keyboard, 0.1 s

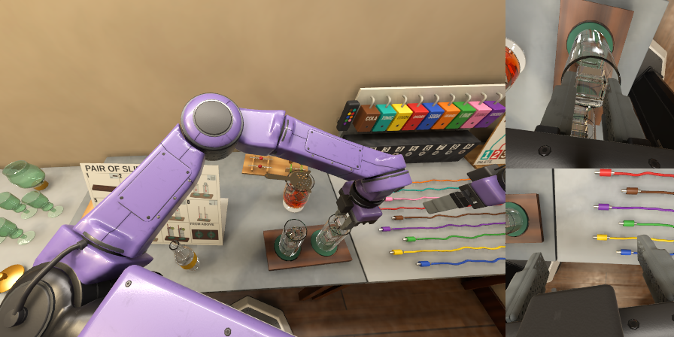R 471 418 236, -7 97 25, 97 0 26, 94. L 254 515 235, -1 100 0, 11 0 -99, 29. Base. Head 20 51. Camera 1536, 0 78 63, 100 0 0

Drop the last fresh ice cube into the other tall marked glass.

L> f1 z15
